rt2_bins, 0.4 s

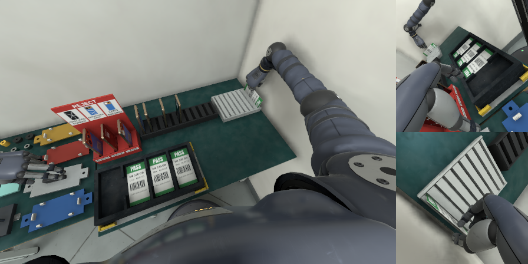R 625 -514 112, 29 -51 -81, -5 84 -54, 4, tips 15 33 125, 16 60 125, 7 44 74, -10 41 66, -22 39 60. L 366 399 212, 1 -18 -98, 12 98 -17, 90, tips 15 6 124, 24 -100 125, 6 -99 125, -10 -40 66, -22 -39 60. Base. Camera 115 -20 674, 50 -15 -85, -29 -96 0

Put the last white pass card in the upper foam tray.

0 133 129 108 128 128 128 253 128 132 128 128 126 129 128 128 128 128 128 128 128 128 128 128 128 128 128 128 128 16 128 128 128 128 128 128 128 128 128 128 128 128 128 128 128 128 128 128
